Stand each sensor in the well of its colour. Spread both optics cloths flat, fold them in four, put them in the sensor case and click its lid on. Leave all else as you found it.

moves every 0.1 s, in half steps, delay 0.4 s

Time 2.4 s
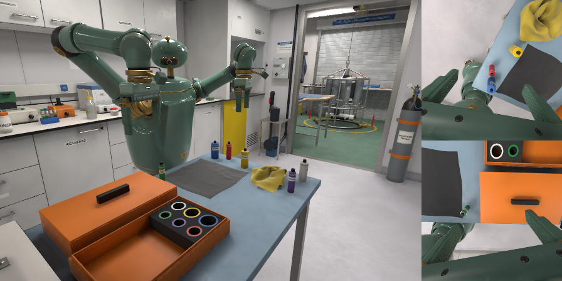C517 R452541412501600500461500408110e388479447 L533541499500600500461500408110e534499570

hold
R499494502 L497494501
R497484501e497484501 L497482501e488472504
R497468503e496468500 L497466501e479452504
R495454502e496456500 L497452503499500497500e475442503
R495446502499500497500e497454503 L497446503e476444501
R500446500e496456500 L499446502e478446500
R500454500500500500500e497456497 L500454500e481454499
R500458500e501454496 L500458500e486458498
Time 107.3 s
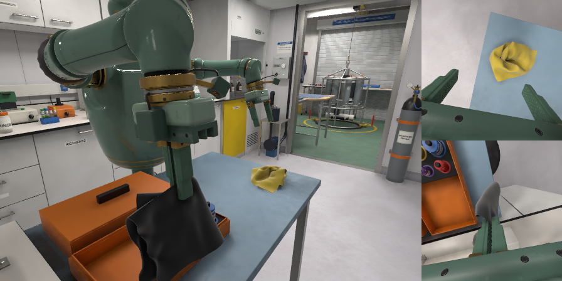C517 R490543324510599493578488439004e428496372 L552551476527594479439500421110e542497559

hold
hold
hold
hold
hold
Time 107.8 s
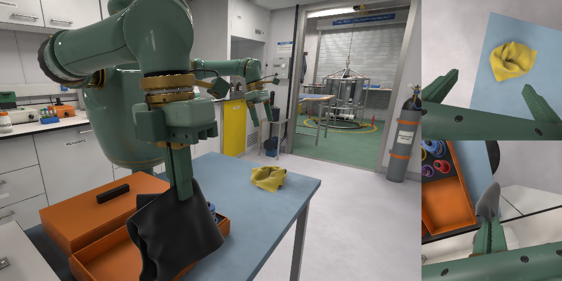C517 R490543324510599493578488439004e428496372 L552551476527594479439500421110e542497559

hold
R499524504
R497550507
R494574510
R490582515
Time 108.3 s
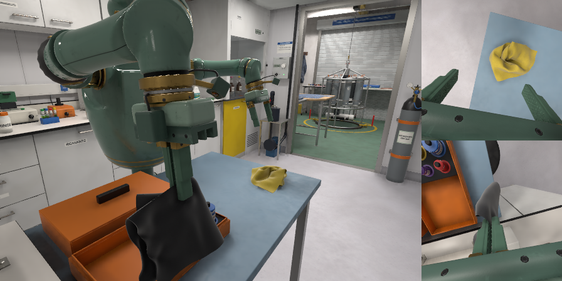C517 R490543324510599493578488439004e428496372 L552551476527594479439500421110e542497559

R477582525
R462572536
R445554547499500497500
R435542554e402510480
R431538554501500498500e404504487
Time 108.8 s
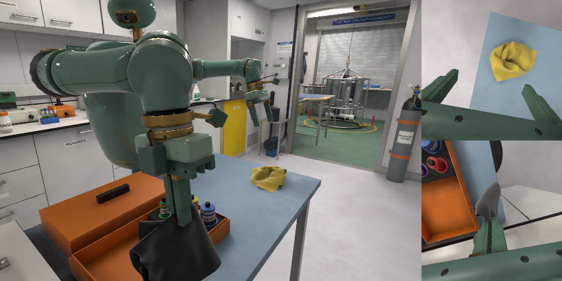C517 R489557326509599493578488439004e423503370 L552551476527594479439500421110e542497559

R433542553501500498500
R436548552499500497500
R439550549499500497500
R446548543499500497500
R453546537
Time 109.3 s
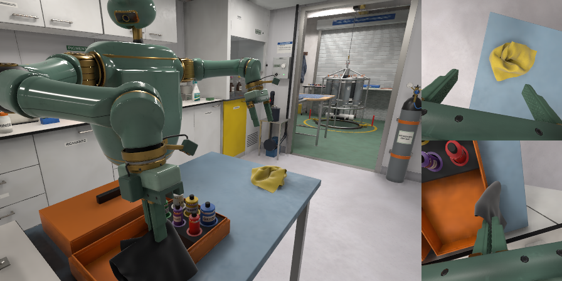C517 R476571337511599491578485439004e401509365 L552551476527594479439500421110e542497559

R459546533
R463546528
R468542526
R474534522
R484520513501498498500
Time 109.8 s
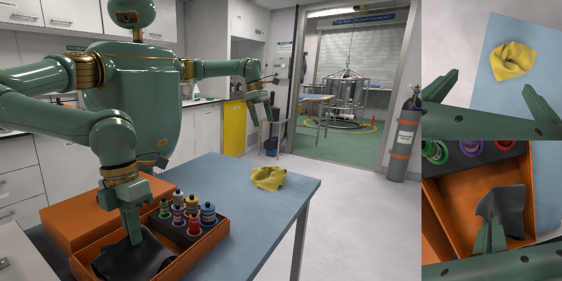C517 R461584348513598489577483439004e384512365 L552551476527594479439500421110e542497559

hold
R500500500500500500500
hold
hold
hold
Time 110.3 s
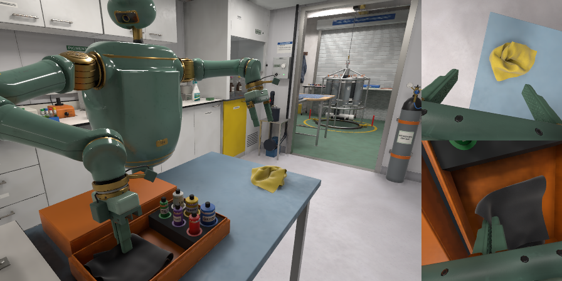C517 R454593354514598489577483439004e378515367 L552551476527594479439500421110e542497559

hold
R503500508 L499504493504516500460
R508500512500500500526 L498512484508532501460
R509500510 L498518473512548503460
R509498504 L498522467514562502460
R508498501 L497524464514570502460
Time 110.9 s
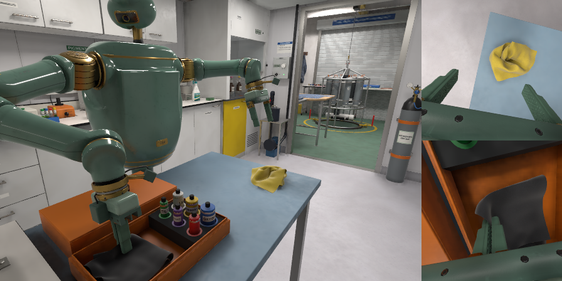C517 R454594354514599489577483439004e378515367 L552551476527594479439500421110e542497559

R505500498 L496526466516570502486
L496524466517570500500
R501496498 L496524466517572500500
R500476500 L496524466516572502500
R500452500 L498524467516572502500
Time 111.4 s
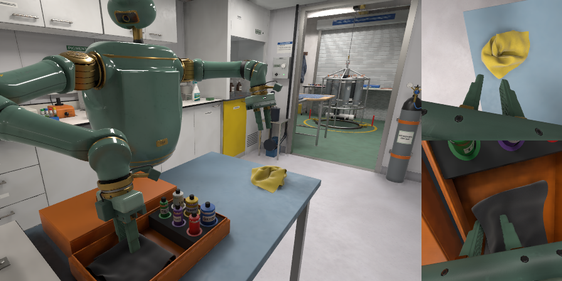C517 R456594356513599489577483439030e380515366 L551556469516597480410506456029e544501552

R499436502 L498524467515570500500
R501430498500500500531 L498524467515570500500
R505426487504500506500 L498524467515572500500
R512424477509500510500 L500524468513572501500
R517422468511500515500e545468490 L502524464507572499500
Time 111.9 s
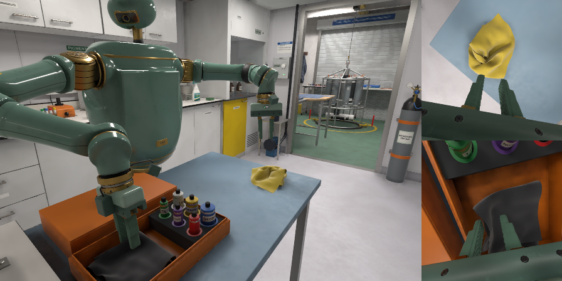C517 R456589355514598489577483439030e379514366 L551563460503599489402505520026e545505538

R518424466511500515500 L502526464501572498500
R514432471509500515500 L502524464498572499500
R511450478509500510500 L502524464498572499500
R505472487504500506500 L500524461499574497500
L500524461499574497500
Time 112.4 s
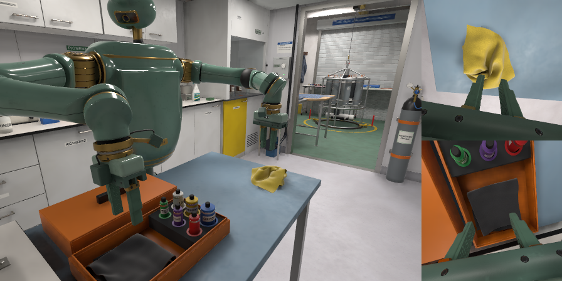C517 R458570351508600494578490438061e382507365 L551569451499600501434499575026e543510522

L500524461498574499500
R499500502 L502524464498572499500
L502524464498572499500
L502524464498572499500
L502524468499570497500
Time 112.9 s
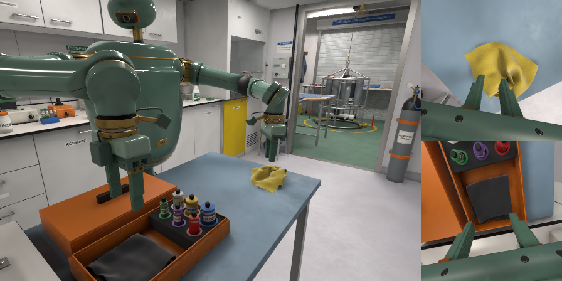C517 R461559346500600500579500438061e390503364 L551576441499600501495499600026e538518512

L502528475499562497500
L501534481498538499500
L501538487
L500526494
L501508498499500497500
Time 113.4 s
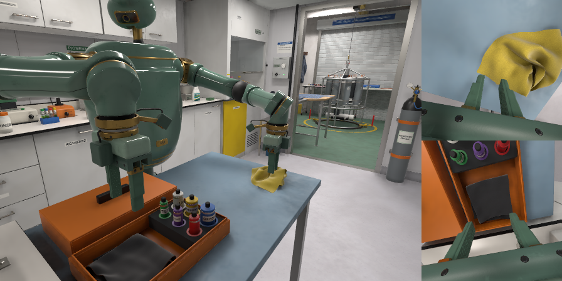C517 R461559346500600500579500438061e390503364 L552583432499600501556500583026e532523501

hold
hold
L501502503498500499503
L504516501501502498500
L506530502501506496500
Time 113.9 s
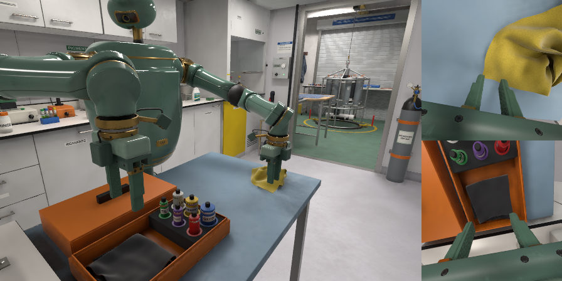C517 R461559346500600500579500438061e390503364 L552590429500600501570500572026e528526496

L502538501
L501536503501502498500
L501526503
L500518500
L500516500500500500497
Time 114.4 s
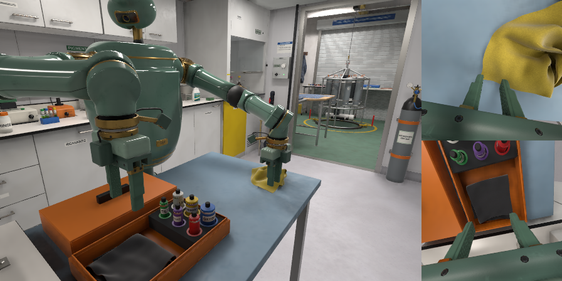C517 R461559347500600500579500438061e390503364 L553593429501600501571499570029e527527495

L500516500500500500509
L499514502
L499514502
hold
hold
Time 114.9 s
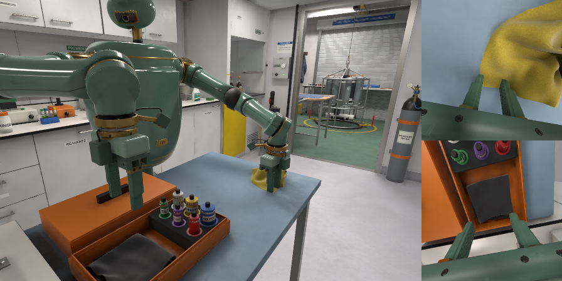C517 R460559347500600499579499438061e390503364 L553598429502600502572497570029e524529493

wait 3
L499512502
L497510501
L499508502501500503494
L500506504
L502506505500500500494
L503506508
L503508508500498500494
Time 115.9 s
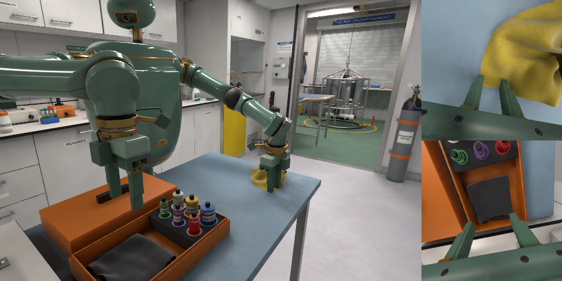C517 R460559347500600500579500438061e390503364 L553598429503600502572497570028e524529494

L505506509
L506508507500500500497
L506508507501500498500
L503506508503500499495
L505506509
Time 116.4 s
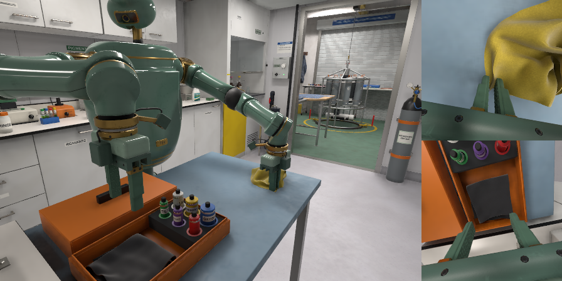C517 R460559347500600500579500438061e390503364 L554598430502600502571497570010e525529494

L506508507
hold
hold
hold
L496480505
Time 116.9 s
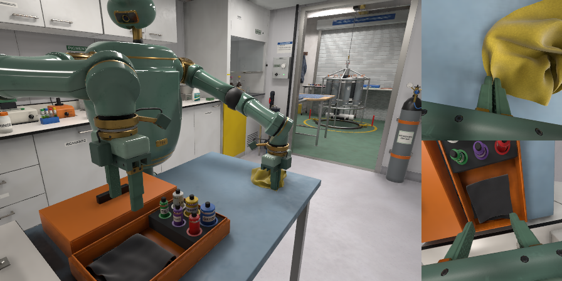C517 R460559346500600500579500438061e390503364 L555598431503600503572495570002e525529494

L491454507
L485422509
L478402511
L476390512
L476386512
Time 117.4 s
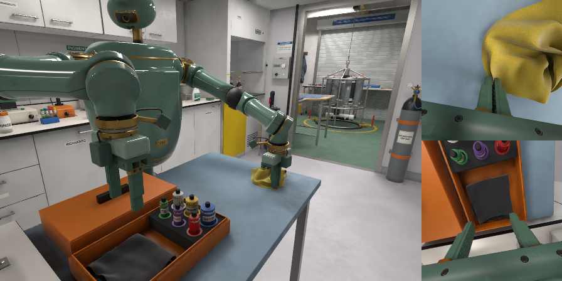C517 R461559346500600500579500438061e390503364 L555595432503600503571495570002e526529496

L474386511e524434516
L469390513502498501500
L461400517502490501500
L457416517500478500500
L463440517499456502500
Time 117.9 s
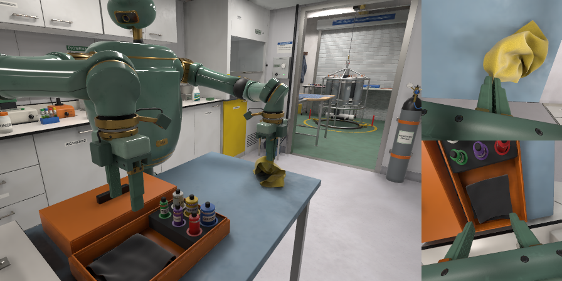C517 R461559346500600500579500438061e390503364 L549570434504600503571495570002e534520503

L468458515499436502500
L469468513499424502500
L467472513500422500500
L466474514498424499500
L464474516498424499500
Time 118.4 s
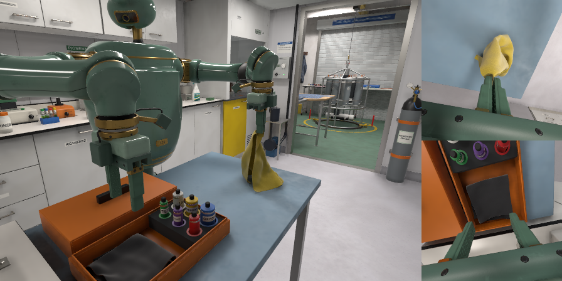C517 R460559347500600500579500438061e390503364 L540549438503600503554496584002e538504507

L464476516497424501500
L462478515499424502500
L461478517499424502500
L461478517498422499500
L461480517498424499500
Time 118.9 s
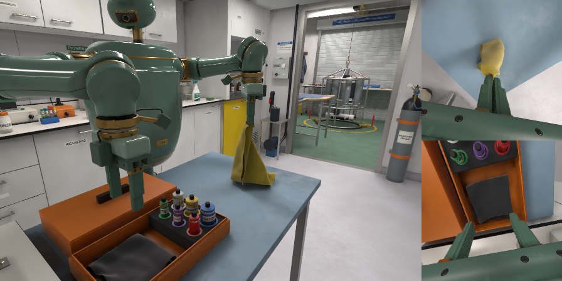C517 R461559347500600500579500438061e390503364 L531542441502600502488498599002e539493511

L461480517498424499500
L459480516497424501500
L462480515497424501500
L461480517499424502500
L461478517500424500500
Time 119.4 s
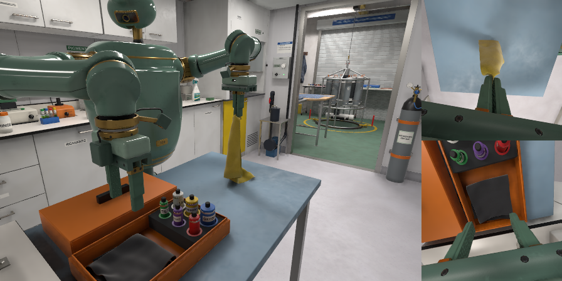C517 R461559347500600500579500438061e390503364 L521537445501600501427500568002e538480514

L461478517500424500500
L461478517500424500500
L461480517499424502500
L462480515499424502500
L461480517502424501500
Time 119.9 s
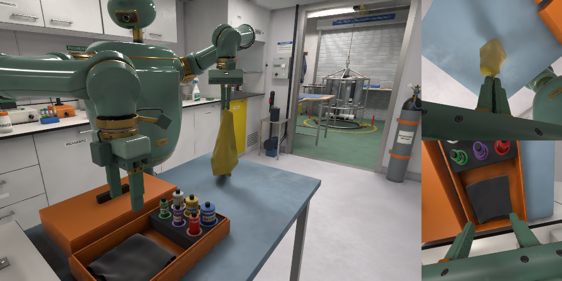C517 R461559347500600500579500438061e390503364 L511532449501600500400501506002e534468516

L461480517502424501500
L461480517500424500500
L461480517500424500500e464460509
L461480517500424500500e475474509
L462480515500424500500e486486507
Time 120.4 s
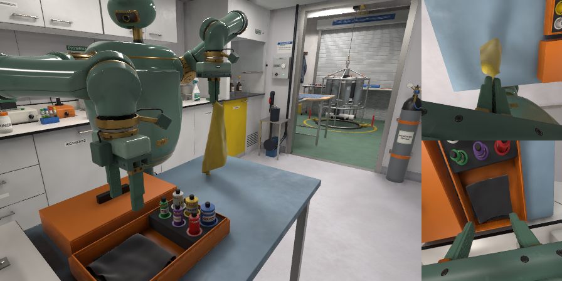C517 R461559347500600500579500438061e390503364 L501527453500600501419501441002e525454518

L464480516500426500500e486484507
L465482516500430500500e486484507
L470484511500444500500e484482509
L479490509500460500500
L490494504500478500500
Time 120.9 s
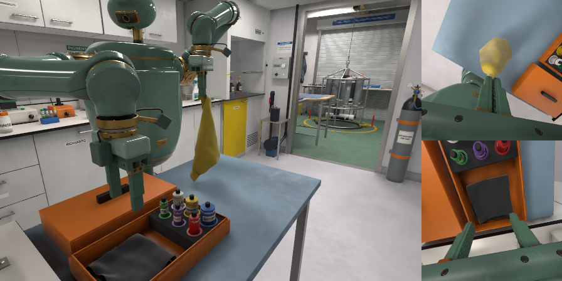C517 R461559346500600500579500438061e390503364 L491522457500600500475500403003e517445520

hold
hold
hold
hold
hold
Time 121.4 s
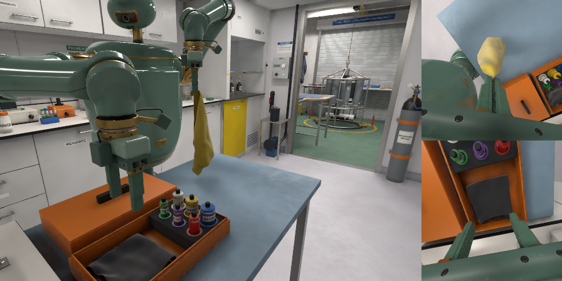C517 R460559346500600500579500438061e390503364 L485519459500600500513500401003e513440521

hold
hold
hold
L514514493499500502500
R500498504500500500510 L530530484499500504500
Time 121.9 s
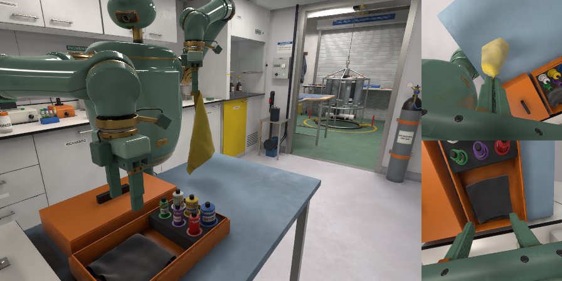C517 R460559346500600500579500438061e390503364 L485519459500600500513500401003e513440521

R511502522500504500500 L546546476498500506500
R524504542500508500500 L555556470498500506500
R536506566500514500500 L560562468497500507500
R542508584500516500500 L560562468497500507500
R546510594500518500500 L562562469498500506500
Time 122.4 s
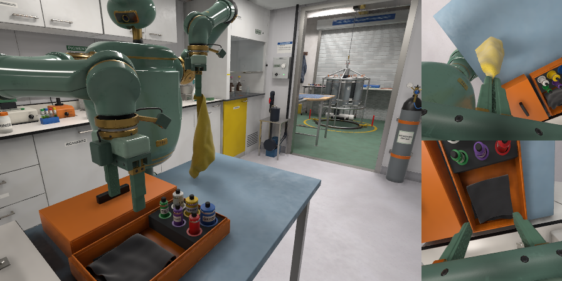C517 R461559347500600500578500438071e390503364 L489523457498600500513500401003e515443520

R550510596502518501500 L562564469498500506500
R550510596502518501500 L563564472497500507500e544576487
R550510596500520500500 L565562477498500510500e546584497
R549510597500520500500 L569562483498498510500
R550508596501518498500 L570562487497498512500
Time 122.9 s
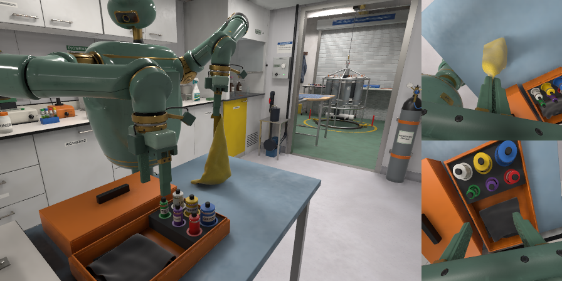C517 R471561367500600499569499428071e397503364 L505540449491600499513500401003e526457514

R547508597501518498500 L569562489496500511500
R548508595500518500500 L569560489496500511500
R550510596500518500500 L571558490498500510500
R550510596503520499500 L574558493497500512500e512580492
R548510595501520498500 L575554502497500512500e510580497
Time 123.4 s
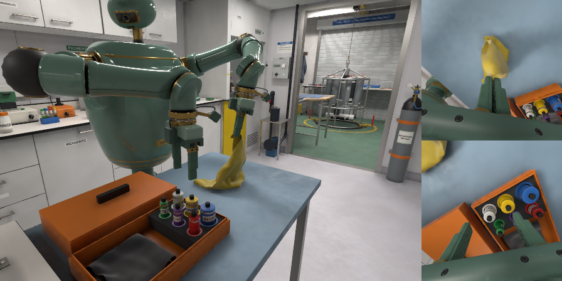C517 R484564392500600499556500417071e414502367 L523556444481598498513501401003e536476512

R548508595501518498500 L578548510497500512500e503572497
R550508596500518500500 L578540516497500512500e498570495
R550510596500518500500 L573536521498500510500e493572491
R550510596501518498500 L561528520499498508500e490560487
R548510595501518498500 L544520513498500506500e488544482
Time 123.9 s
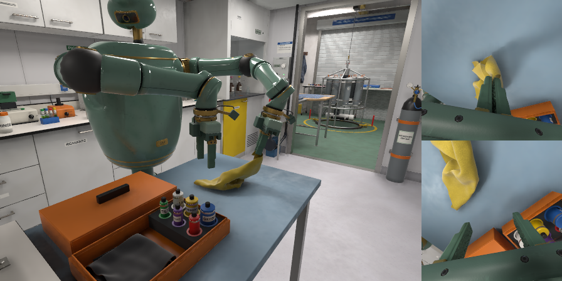C517 R497567416500600500540500409071e435501376 L542571443470595496513500401003e540496511

R548510595501520498500 L521510506
R548510590501518498500 L506502502500500500500
R543522582501516498500
R533534567501514498500 L500498500
R520542541
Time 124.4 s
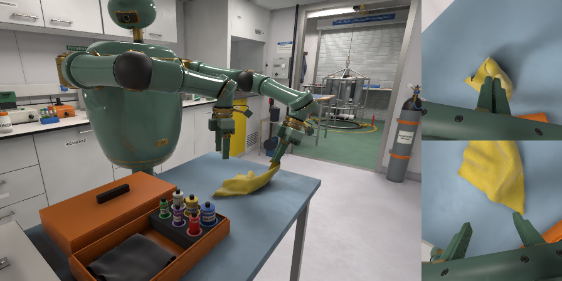C517 R510570442499600500524500403071e454501393 L558579447462593495513500401003e538512508

R509542515
R502528501
hold
hold
hold
